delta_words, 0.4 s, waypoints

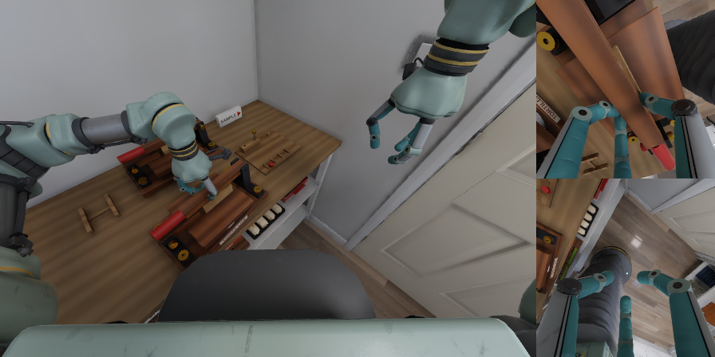R 255 246 286, 0 100 -1, 78 0 -63, 40, tips 0 -28 147, 24 14 147, -24 14 146. L -188 430 307, 2 100 -3, 79 -4 -61, 21, tips 0 29 146, 5 -12 141, -5 -12 141. Base. Camera 555, 0 77 64, 100 0 0

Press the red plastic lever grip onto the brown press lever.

R right 0 open 1t500500500i500500500m500500500 L left 1 up 1 near 1 open 2t500502500i501499500m499499500 B500500500
